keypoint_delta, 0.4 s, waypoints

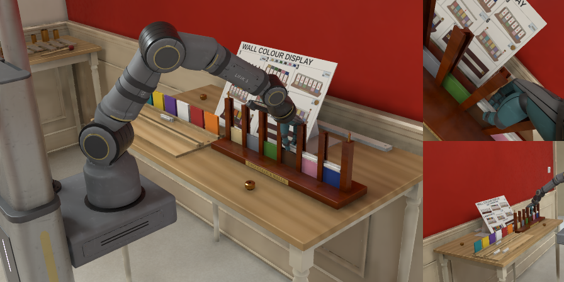R 192 595 1272, -5 100 1, 76 3 65, 11, tips 12 27 104, 16 51 105, 3 51 105. Base. Camera 1461, -2 41 91, 100 5 0

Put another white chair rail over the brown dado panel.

R500506500508501507491500492t501506498i501496499m500498499 B500500500
